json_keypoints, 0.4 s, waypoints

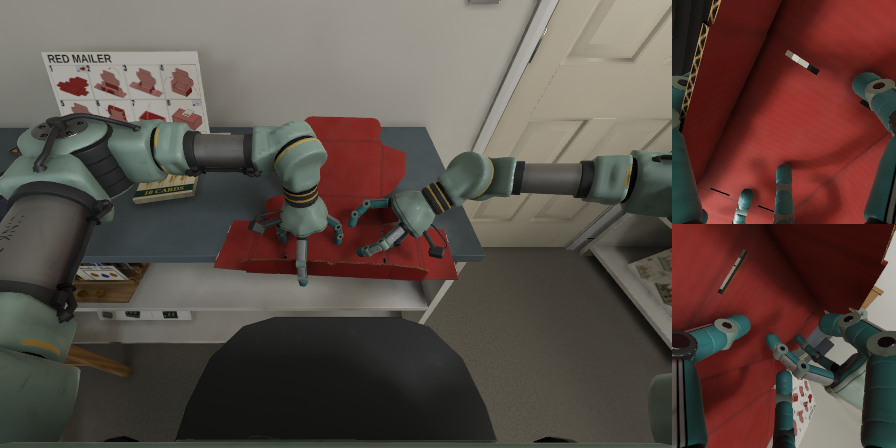R 430 -59 848, -15 79 -59, -12 58 81, 69, tips 0 -42 146, 37 22 147, -37 21 147. L 422 61 818, -7 0 -100, 54 84 -4, 129, tips 0 72 146, 65 -37 146, -62 -35 146. Base. Head 0 49. Camera 97 0 1276, 66 0 -75, 0 -100 0
{"right": {"points": [447.7, -154.3, 918.7, 435.3, -85.2, 811.6, 425.0, -33.4, 883.4], "thumb": [0.0, -42.0, 146.4], "index": [37.3, 21.6, 146.8], "middle": [-37.0, 21.5, 146.9]}, "left": {"points": [430.2, 60.8, 938.1, 462.3, 123.4, 815.6, 382.0, -1.9, 821.1], "thumb": [0.0, 72.1, 146.0], "index": [64.8, -36.5, 145.9], "middle": [-61.6, -35.4, 146.0]}, "base": [0.0, 0.0, 0.000], "head": [0.001, 0.849]}

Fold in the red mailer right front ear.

{"right": {"points": [448.7, -155.0, 912.8, 435.5, -88.9, 801.6, 424.9, -30.9, 882.2], "thumb": [0.0, -57.6, 147.4], "index": [37.3, 21.4, 146.8], "middle": [-37.0, 21.6, 146.8]}, "left": {"points": [434.7, 61.6, 920.4, 463.0, 123.2, 797.1, 382.9, 0.2, 804.9], "thumb": [0.0, 72.2, 146.6], "index": [60.4, -35.1, 147.9], "middle": [-62.1, -36.9, 146.4]}, "base": [0.1, -0.2, 0.000]}
